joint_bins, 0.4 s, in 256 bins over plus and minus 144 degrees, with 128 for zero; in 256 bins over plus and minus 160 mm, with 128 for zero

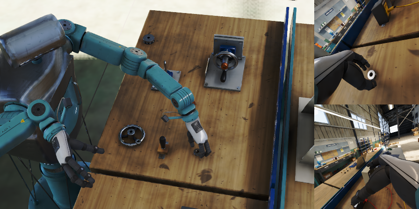R joints 23 114 24 132 60 -90 143, 452 -426 440, 87 -2 -49, 8 -98 18, 96, tips 15 -12 123, 21 106 124, 4 106 125. L joints 81 0 -67 44 61 -55 1, 668 -27 24, 0 -1 -100, -77 64 0, 45, tips 15 -17 124, 24 -77 125, 6 -76 125. Torso joints 267. Base. Camera 852 -1076 1507, -20 63 -75, 97 22 -7

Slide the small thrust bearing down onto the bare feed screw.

128 128 128 128 128 128 128 255 128 128 128 128 128 128 128 128 128 127 127 128 126 128 129 127 84 128 124 128 128 134 128 128 134 128 128 128 128 128
